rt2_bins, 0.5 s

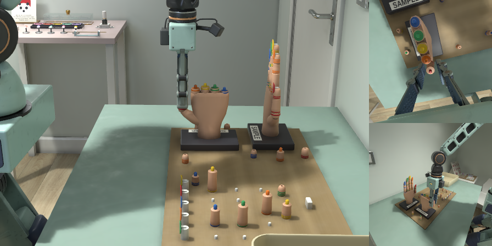R 364 322 131, 0 0 -100, 7 -100 0, 32. Base. Camera 456 -952 546, -6 93 -35, 100 7 0

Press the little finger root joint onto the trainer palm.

0 129 126 162 128 130 128 196 128 128 128
